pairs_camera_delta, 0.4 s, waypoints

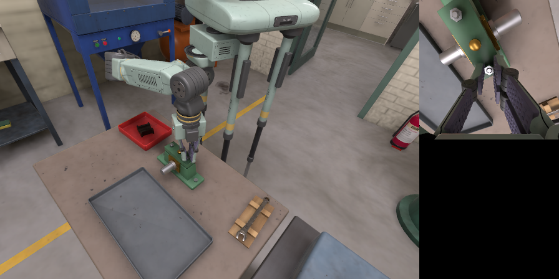R -67 48 683, -8 72 68, 95 -15 28, 13. Base. Camera 620, 8 -72 -69

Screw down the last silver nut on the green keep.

position x=+0 y=+0 z=+0 rotation rx=-2.5 ry=+22.1 rz=+20.9 grip=-3 | base forward=+0 left=+0 turn_left=+0.0
